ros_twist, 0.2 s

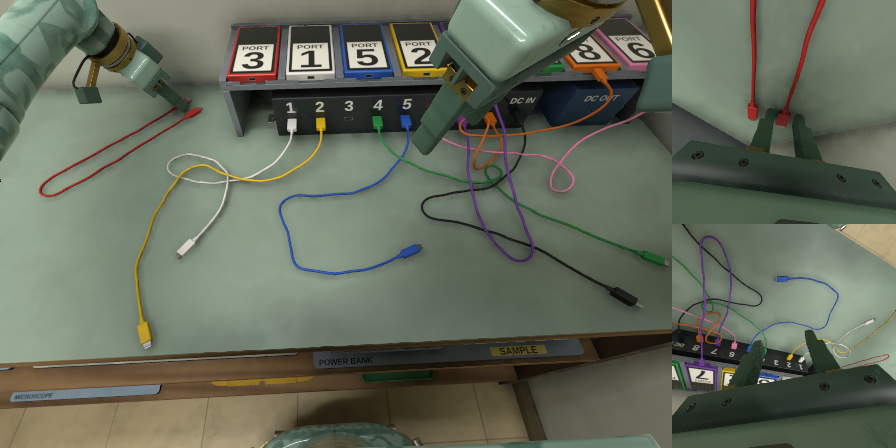R 422 -120 1032, 22 15 -96, -56 83 0, 55. L 749 285 835, 29 -28 -91, 69 73 0, 25. Base. Head -3 57. Camera 196 -4 1222, 54 -3 -84, -5 -100 0

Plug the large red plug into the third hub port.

right_twist: {linear: {x: 0.000, y: 0.000, z: 0.000}, angular: {x: 0.00, y: 0.00, z: 0.00}}
right_gripper: {position: 0.055}
left_twist: {linear: {x: -0.004, y: -0.001, z: 0.000}, angular: {x: 0.00, y: 0.00, z: 0.00}}
left_gripper: {position: 0.000}
cmd_vel: {linear: {x: 0.000, y: 0.000}, angular: {z: 0.00}}
head: {pan: 0.00, tilt: 0.00}
